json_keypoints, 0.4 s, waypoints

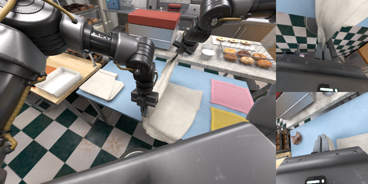R 595 -395 1123, 64 -22 -73, -60 -74 -30, 3. L 301 -97 998, -39 7 -92, -62 -76 20, 3. Base. Head -14 52. Camera 123 -19 1412, 60 -15 -78, -25 -97 0
{"right": {"points": [517.9, -368.7, 1210.7, 602.0, -386.6, 1126.2, 588.0, -403.8, 1119.1]}, "left": {"points": [347.2, -104.9, 1108.6, 293.4, -105.4, 1000.8, 307.8, -87.8, 996.0]}, "base": [0.0, 0.0, 0.000], "head": [-0.250, 0.902]}

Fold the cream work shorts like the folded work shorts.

{"right": {"points": [532.0, -348.7, 1210.6, 616.4, -363.5, 1125.9, 603.4, -380.8, 1119.0]}, "left": {"points": [351.3, -90.8, 1109.1, 298.4, -92.4, 1001.0, 310.2, -76.7, 996.8]}, "base": [0.0, 0.0, -0.042], "head": [-0.240, 0.898]}
